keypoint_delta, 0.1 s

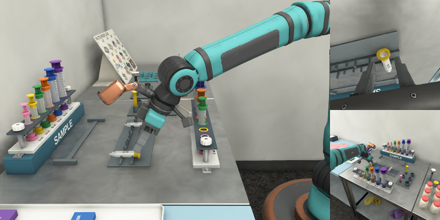R -88 376 715, -50 86 3, -5 0 -100, 36. Camera 430, -1 36 93, 100 4 0

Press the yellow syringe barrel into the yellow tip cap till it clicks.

R500520499
